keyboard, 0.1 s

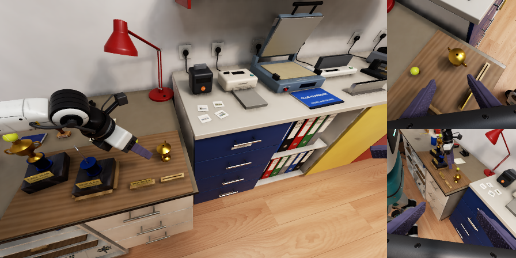R 289 220 101, -64 64 42, 43 -15 89, 128. L -188 420 337, 22 92 34, 84 0 -54, 78. Base. Camera 1298, 0 69 72, 100 0 0

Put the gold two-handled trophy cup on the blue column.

L> d14 f4 w12 e4
